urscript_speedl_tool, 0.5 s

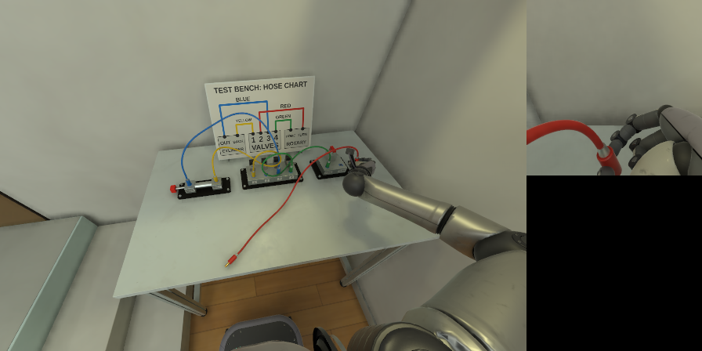R 345 480 503, -8 47 88, 100 -2 9, 3, tips 14 27 90, 18 47 92, 6 38 53, -8 37 47. Base. Camera 581, 0 74 67, 100 0 0

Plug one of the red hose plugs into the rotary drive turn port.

speedl(in_tool([-0.018, -0.002, 0.023, 0.00, 0.01, 0.01]), a=5)
rq_move(255)
set_thumb([0.000, 0.000, 0.000])
set_index([0.000, 0.000, 0.000])
set_middle([0.000, 0.000, 0.000])
set_ring([0.000, 0.000, 0.000])
set_base([0.000, 0.000, 0.000])
